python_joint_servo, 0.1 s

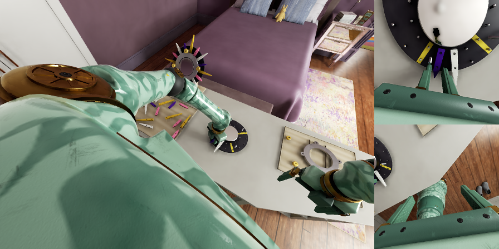R joints 78 40 -97 114 -136 95 -133, 382 -154 257, 0 0 -100, 0 -100 0, 110. L joints 63 27 -112 68 89 -57 -128, 430 207 32, -1 0 -100, -27 -96 1, 24. Torso joints 448. Base. Head 48 57. Camera 81 52 737, 36 40 -84, 74 -67 0
right.servo_j([1.365, 0.699, -1.696, 1.985, -2.372, 1.666, -2.320])
right.gripper.move(0.110)
left.servo_j([1.092, 0.467, -1.955, 1.182, 1.558, -0.989, -2.236])
left.gripper.move(0.024)
torso.move(0.448)
base.move(0.000, 0.000, 0.000)
head.move(0.835, 0.996)

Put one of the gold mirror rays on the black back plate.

left.servo_j([1.152, 0.539, -1.955, 1.309, 1.561, -1.042, -2.087])
